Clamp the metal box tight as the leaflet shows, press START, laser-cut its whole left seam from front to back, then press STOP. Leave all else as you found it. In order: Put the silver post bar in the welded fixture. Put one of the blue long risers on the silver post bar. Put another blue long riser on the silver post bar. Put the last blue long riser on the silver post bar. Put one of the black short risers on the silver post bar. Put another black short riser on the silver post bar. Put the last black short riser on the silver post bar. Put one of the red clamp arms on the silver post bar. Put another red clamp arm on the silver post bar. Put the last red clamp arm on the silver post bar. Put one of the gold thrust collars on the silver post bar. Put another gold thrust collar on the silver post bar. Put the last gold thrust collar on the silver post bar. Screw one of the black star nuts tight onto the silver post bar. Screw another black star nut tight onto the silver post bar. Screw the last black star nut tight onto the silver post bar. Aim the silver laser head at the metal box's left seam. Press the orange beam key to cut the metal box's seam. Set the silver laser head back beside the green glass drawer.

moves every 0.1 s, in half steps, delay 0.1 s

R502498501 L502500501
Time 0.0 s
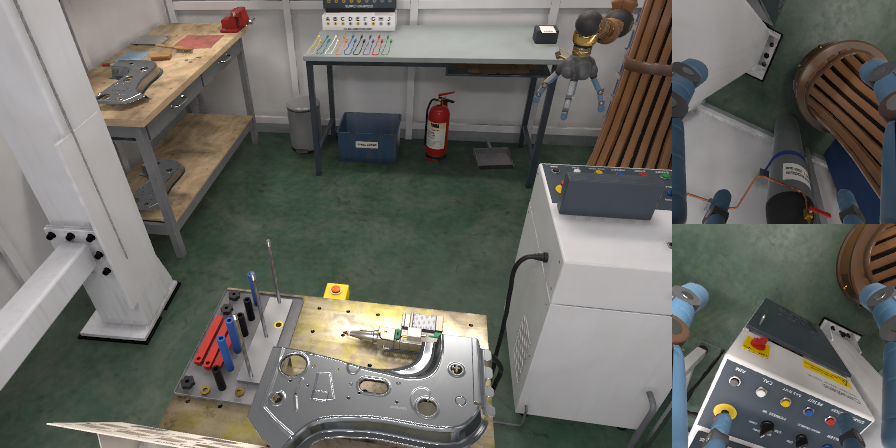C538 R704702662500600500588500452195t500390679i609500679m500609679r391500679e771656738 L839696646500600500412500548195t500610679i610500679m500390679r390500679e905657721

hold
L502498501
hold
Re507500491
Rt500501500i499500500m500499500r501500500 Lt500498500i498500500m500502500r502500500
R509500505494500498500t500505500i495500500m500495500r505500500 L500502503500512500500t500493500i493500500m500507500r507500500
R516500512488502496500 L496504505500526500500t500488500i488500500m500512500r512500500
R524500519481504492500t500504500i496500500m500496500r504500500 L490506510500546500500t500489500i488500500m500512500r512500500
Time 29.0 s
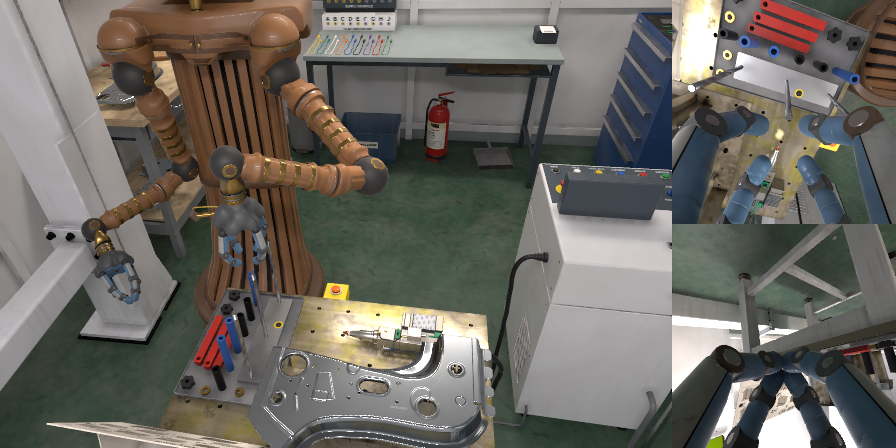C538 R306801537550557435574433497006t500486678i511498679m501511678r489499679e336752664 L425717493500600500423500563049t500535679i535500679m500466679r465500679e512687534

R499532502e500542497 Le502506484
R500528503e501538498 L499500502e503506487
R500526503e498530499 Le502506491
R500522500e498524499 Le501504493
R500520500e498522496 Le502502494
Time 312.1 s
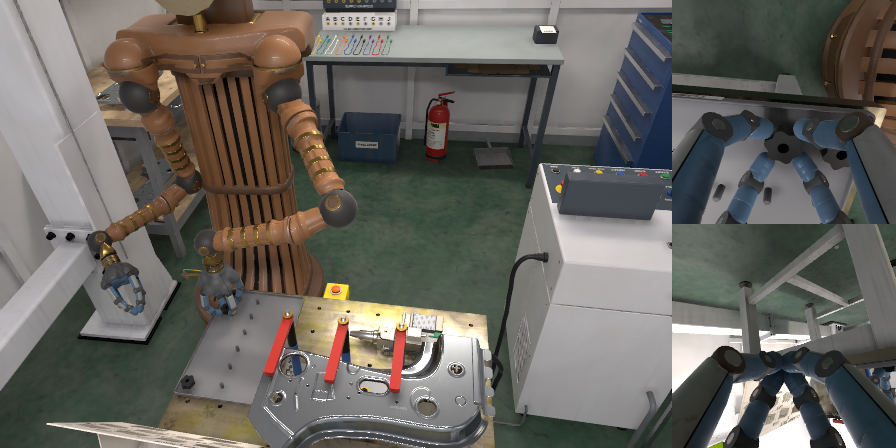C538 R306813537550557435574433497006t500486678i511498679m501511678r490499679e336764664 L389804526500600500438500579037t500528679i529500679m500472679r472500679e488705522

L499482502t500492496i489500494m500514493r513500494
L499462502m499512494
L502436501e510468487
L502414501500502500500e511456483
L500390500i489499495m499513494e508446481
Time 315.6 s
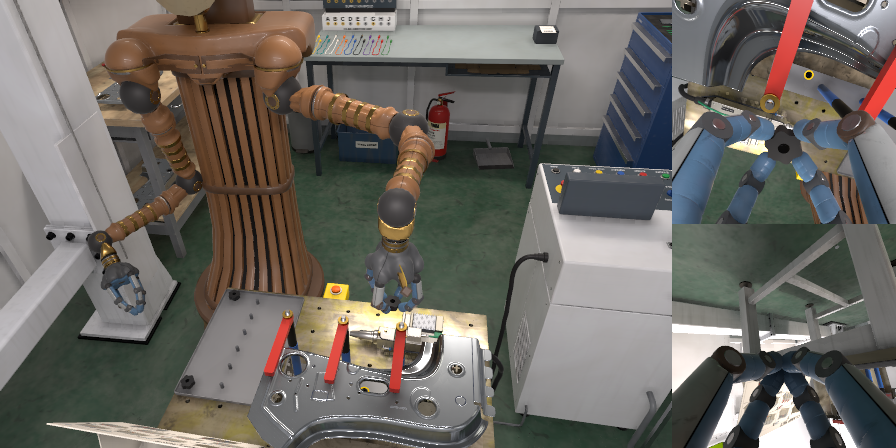C538 R306813537549558435574433497006t500486678i511498679m501511678r490499679e336764663 L521723448499600501440500420035t500528678i528500678m500473678r473500678e539661550

L514496488498494496500
L504496495t500490496i487499494m499514494r514500494
L500496500498498499500t500492496i490499495m498511495r511500495
hold
L499498502
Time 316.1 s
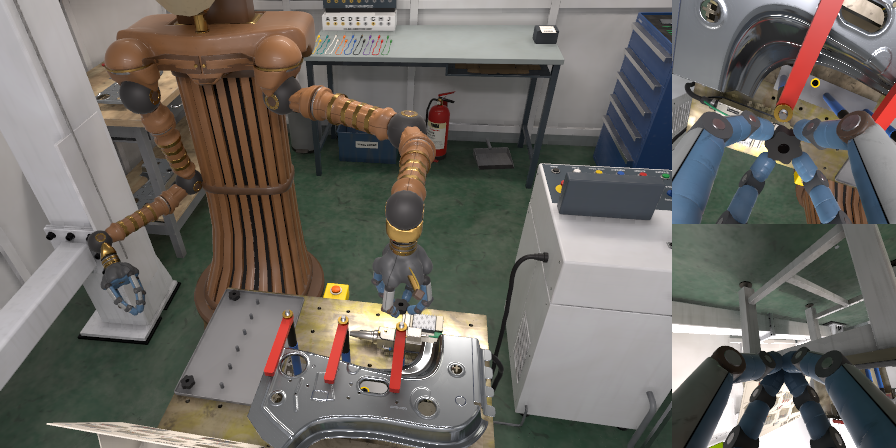C538 R306813537550558435574433497006t500486678i511498679m501511678r490499679e336764663 L524723446500600500443500418035t500527678i528500678m500473679r473500679e538660549

hold
hold
L496496502
hold
hold
L498496503
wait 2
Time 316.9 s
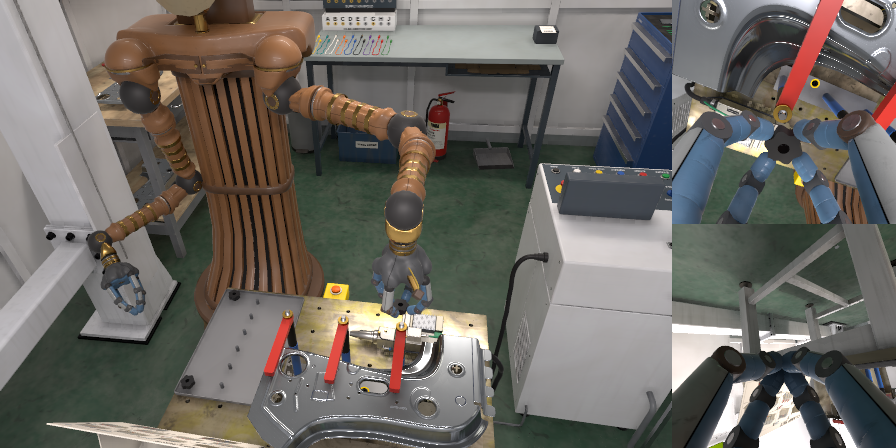C538 R306813537550558435574433497006t500486678i511498679m501511678r490499679e336764663 L523723446500600500443500418035t500527678i528500678m500473679r473500679e538660549

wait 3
L500506497500492500500
L502514494500482500500
L502518491500478500500i490499496m499512495r512500495
L501518493500480500500t500491496i488499495m499514494r514500494
L500518497498486499500t500490496i486500494m499516493r515500493e495506491
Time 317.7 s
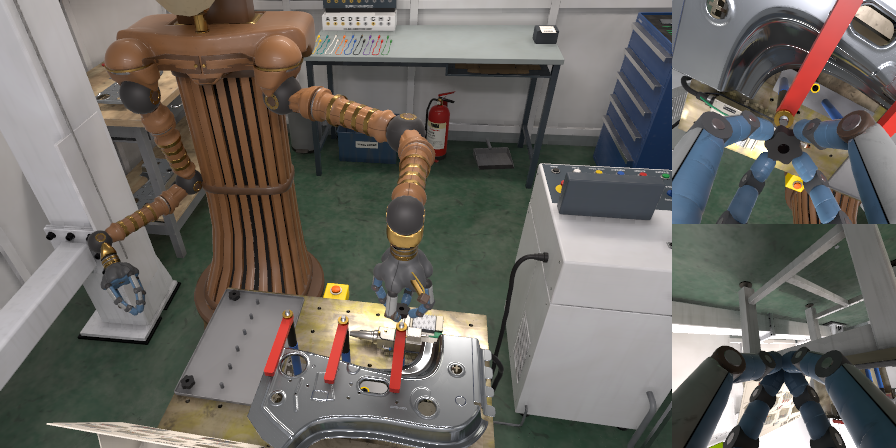C538 R306813537550558435574433497006t500486678i511498679m501511678r490499679e336764663 L524726444500600500454500411035t500527678i528500678m500472679r473500679e537663547

L499518502t500489495i485500493m499518491r517500492e498506496
L498514503t500491496i487500494m499515493r514500493e498510499
L499512502t500493496i490499495m499512494r512500494e497508495
L499510502
L499508502
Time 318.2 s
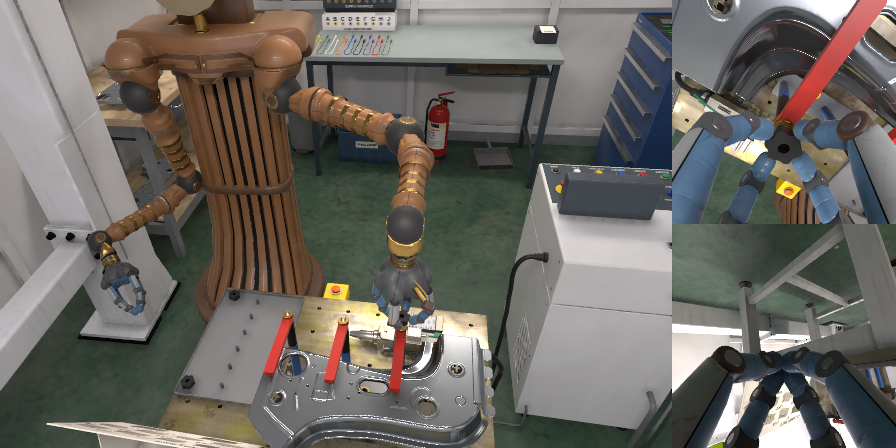C538 R306813537550558435574433497006t500486678i511498679m501511678r490499679e336764663 L524731444500600500458500409035t500528678i528500678m500473679r473500679e537665547

Li490499496
hold
L498496503
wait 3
L499496504
hold
Lt500491496i488499494
Lt500490496i487499494m499514494r514499494
Lt500489495i485499493m499516493r515499493
Lt500488494i484499492m499516492r516499492
L498496503500512500500
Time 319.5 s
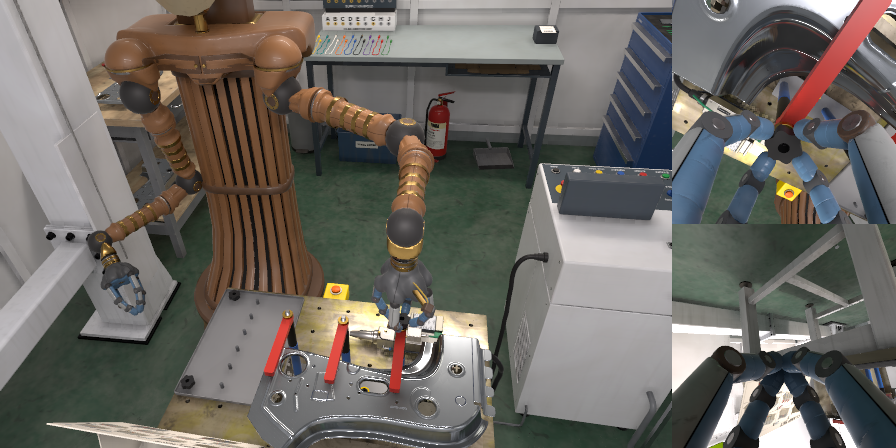C538 R306813537550558435574433497006t500486678i511498679m501511678r490499679e336764664 L524732444500600500458500409035t500528678i528500678m500473679r473500678e537665548

L498496503500536500500
L499496504500560500500e498496496
L499496504500578500500
L498494503500590500500e498494499
L498496503500594500500
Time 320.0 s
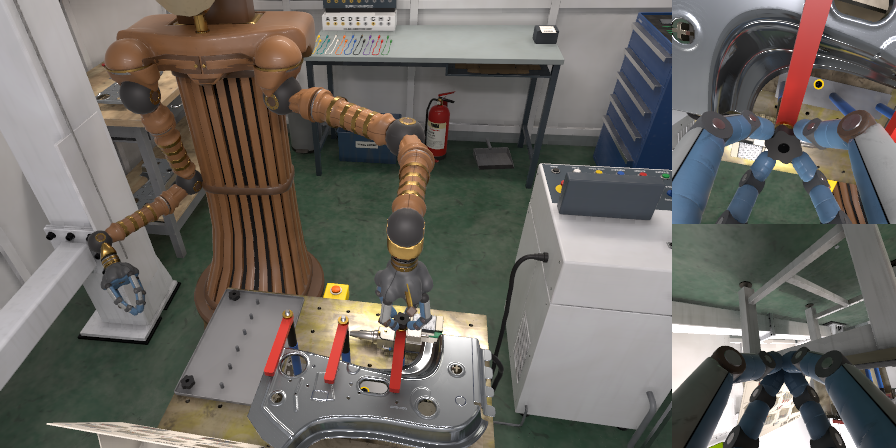C538 R306813537550558435574433497006t500486678i511498679m501511678r490499679e336765664 L524732444500600500419500441035t500528678i528500678m500473678r474500678e537664548

L498496503500594500500e497496495
L498494503500594500500
L498496503500594500500e497496495
L498496503500594500500
L498494503500594500500e497496495
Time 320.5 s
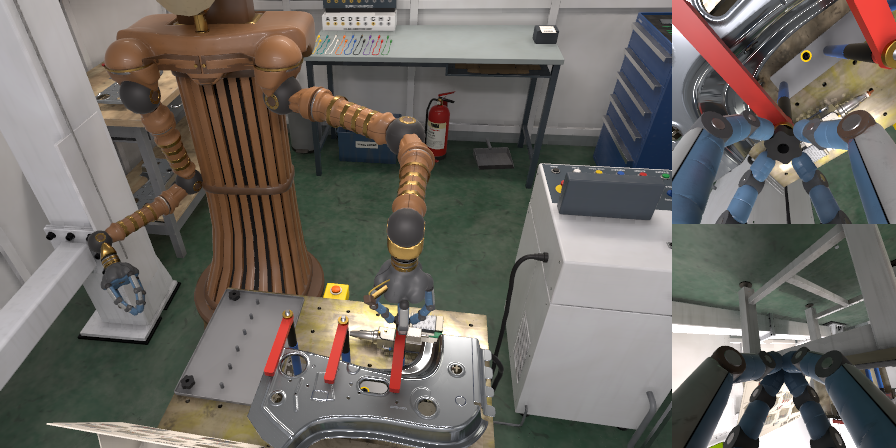C538 R306813537550558435574433497006t500486678i511498679m501511678r490499679e336764663 L524733444500600500404500527035t500527678i528500678m500473679r474499678e537663548

L496494505500594500500
L498496503500594500500t500489495m498518491r516501492e498494499
L498496503500592500500
L498494503500592500500
L498496503500594500500e497498495
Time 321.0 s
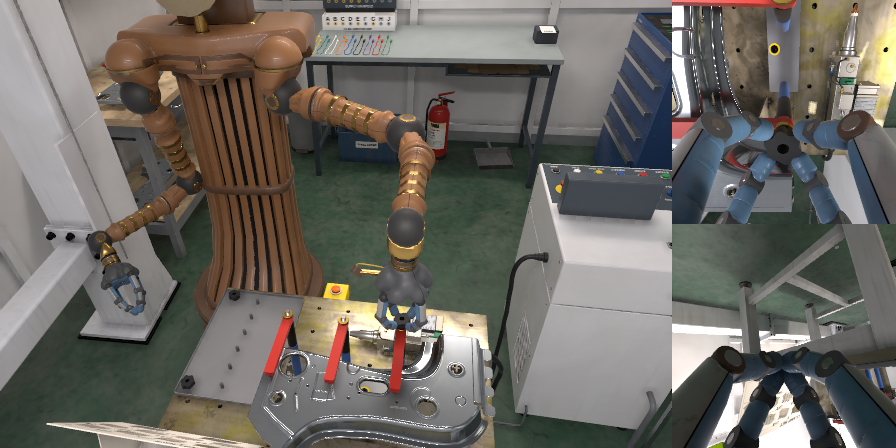C538 R306813537550558435574433497006t500486678i511498679m501511678r490499679e336765664 L524733444500600499461501592035t500527678i528499678m499472679r473499678e537663548

L496496505501594498500
L496494505501594498500e495494491
L496494505500594500500
L498496503500594500500e496496492
L498496503500594500500i486501493m501518491r517499492
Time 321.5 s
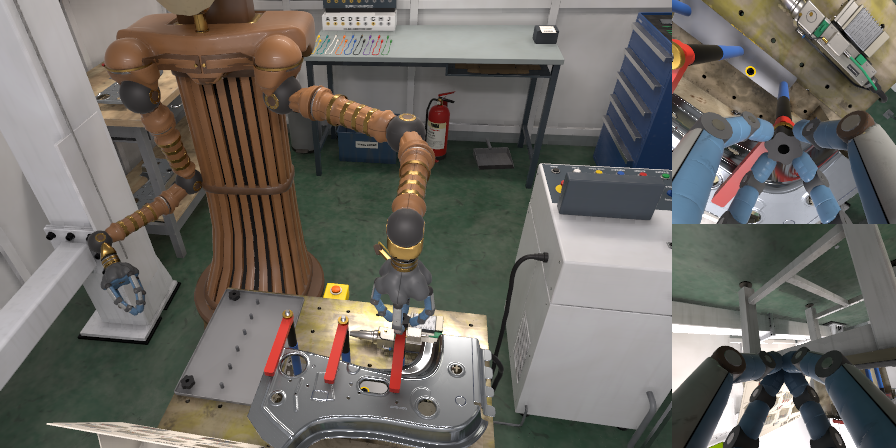C538 R306813537550558435574433497006t500486678i511498679m501511678r490499679e336764663 L524733444500600499548501588035t500527678i527499677m498472679r473500678e537662548

L496494505500592500500
L496494505500592500500e498494496
L496496505501594498500
L496494505501594498500
L498496503500594500500e497496495
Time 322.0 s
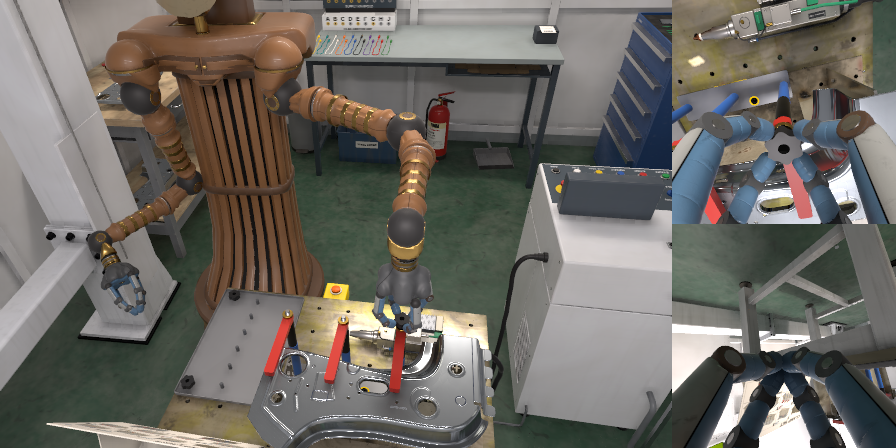C538 R306813537549558435574433497006t500486678i511498679m501511678r490499679e336765664 L524733444500600500599500517035t500527678i527500677m499473678r473500679e537661548

L498496503500594500500
L496494505500592500500
L498496503500592500500e497498495
L498496503501594498500
L498494506501594498500
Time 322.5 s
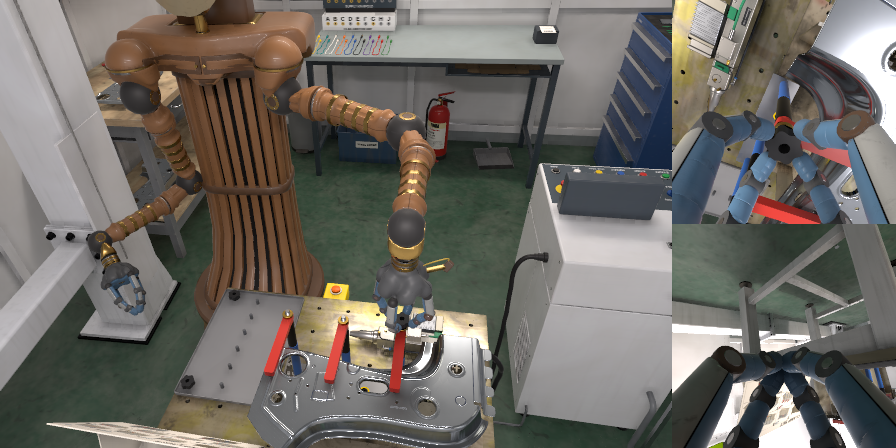C538 R306813537550558435574433497006t500486678i511498679m501511678r490499679e336765664 L524733443500600500575500433035t500528678i527500678m499473678r473500678e537660547

L498496503500594500500e497498495
L498496503500586500500
L498494506500572500500
L499494504500548500500
L498496503500520500500
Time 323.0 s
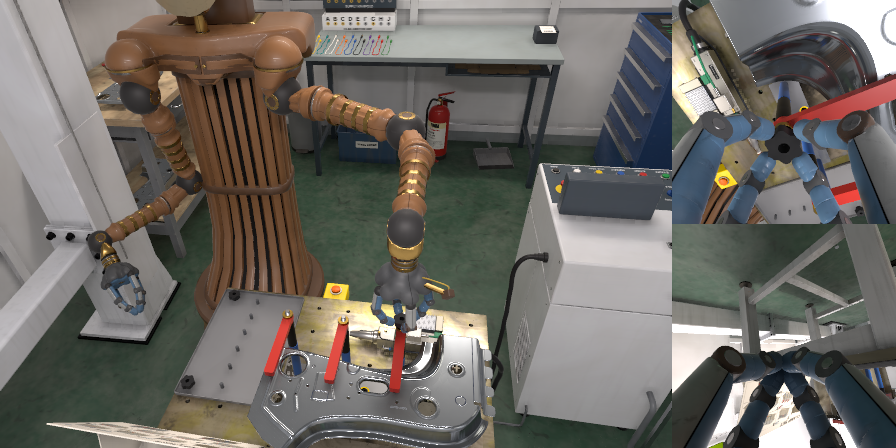C538 R306813537550558435574433497006t500486678i511498679m501511678r490499679e336765664 L524733444500600500506500400035t500528678i528501678m500473678r473500678e537661548

hold
hold
L498494503500500500500t500490495i487499494m499514493r514499493
Lt500496498i495500498m500506497r506500497
Lt500501500i501500500m500499500r499500500
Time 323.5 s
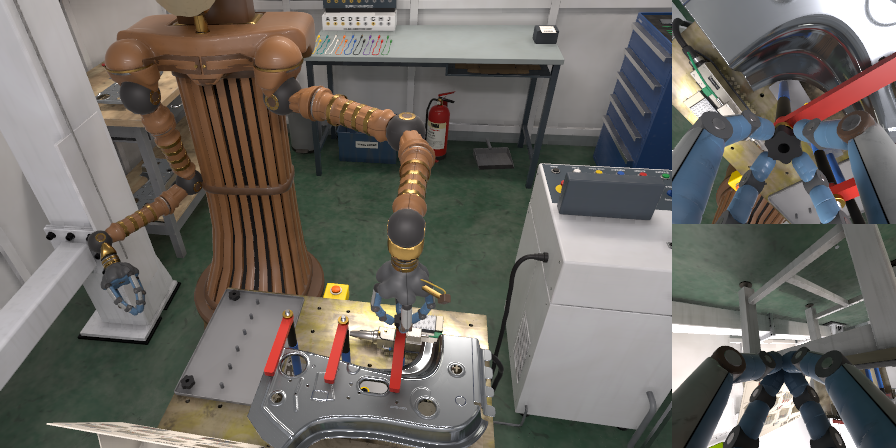C538 R306813537550558435574433497006t500486678i511498679m501511678r490499679e336765664 L524733444500600500500500400035t500528678i528501678m500473678r473500678e537661548

L498496503500494500500t500501500i501500500r499500500
L499496504500472500500t500501500i501500500m500498500r498500500e498494499
L499496504500446500500t500501500i501500500m500498500
L499496502500426500500
L499498502500414500500t500501499r499500500e497502498
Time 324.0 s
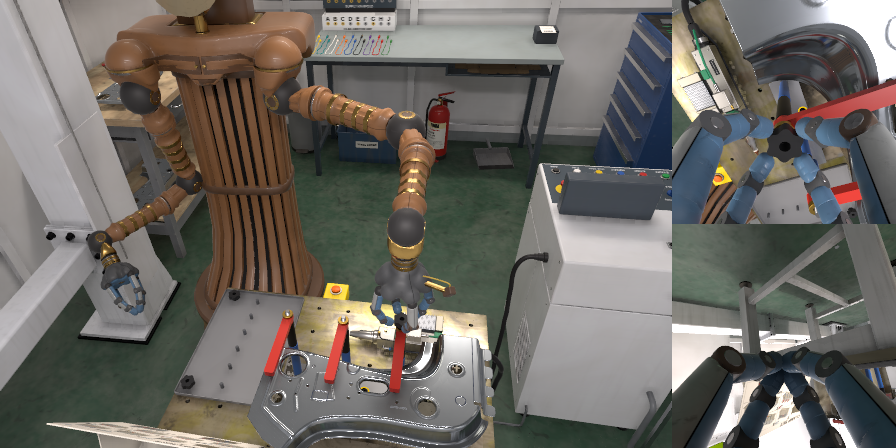C538 R306813537550557435574433497006t500486678i511498679m501511678r490499679e336765664 L524732444500600500536500407041t500531679i530501678m500470679r471500679e537661548

L498500503500408500500
L498498503501408498500i499500500
L499498502501408498500m500499500r498500500e495502496
L499496502500408500500
L499496502500410500500m500499500e497500498
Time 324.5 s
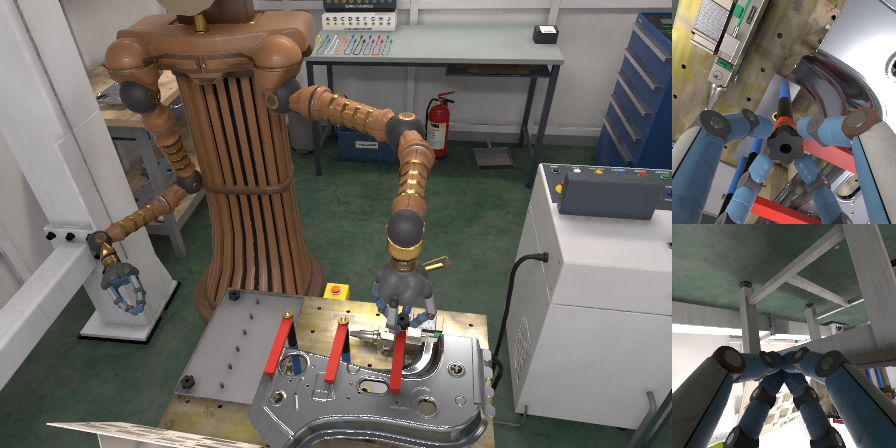C538 R306813537550558435574433497006t500486678i511498679m501511678r490499679e336764663 L524733444500600500595500469043t500532678i530501678m500470679r469500679e537661548

L499498502500410500500t500500501i501499500m500499500
L499496502500408500500e497504498
L498498503500408500500i502499500m500499500
L499496502500408500500e497498495
L499498502500408500500
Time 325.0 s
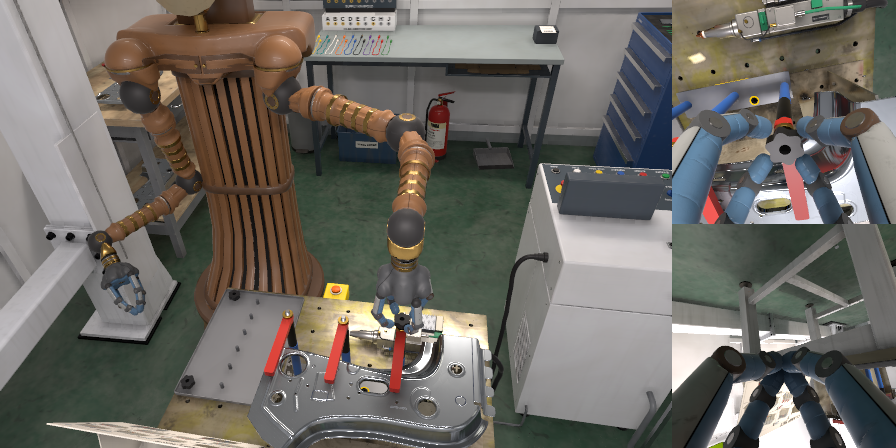C538 R306813537550558435574433497006t500486678i511498679m501511678r490499679e336764663 L524733444500600500584500554044t500532679i531500678m500468679r468500679e537661548

L499496502500410500500
L498498503500410500500e497504495
L498498503500408500500i501500501
L498498503500408500500e497502495
L498498503500410500500
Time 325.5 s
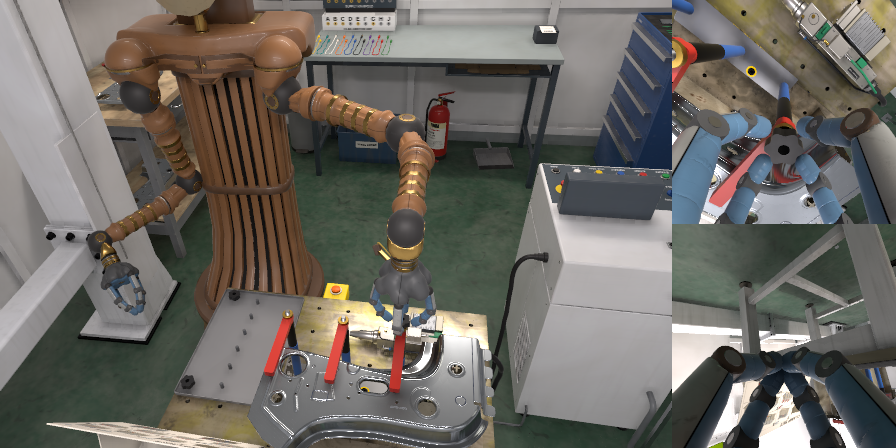C538 R306813537550558435574433497006t500486678i511498679m501511678r490499679e336764663 L524733444500600500512500599044t500532679i532500679m500468679r468500679e537662547

L499498502500410500500e497504498
L499498502500408500500
L499496502500408500500e497506498
L498498503500408500500
L498498503498408499500e498502496
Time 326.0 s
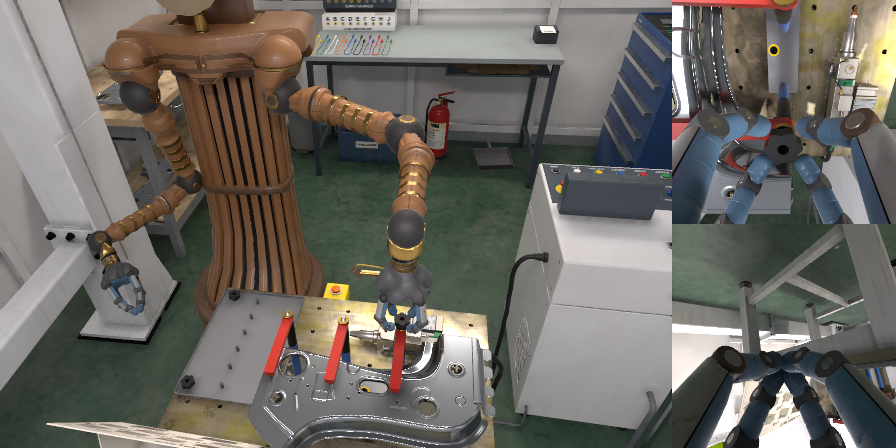C538 R306813537550558435574433497006t500486678i511498679m501511678r490499679e336764663 L524733444500600500431500572044t500532679i533500679m500468679r468500679e537664547

L498498503498410499500
L499496502500410500500e497502498
L499498502499408502500
L499496502500408500500e497504498
L499498504500410500500
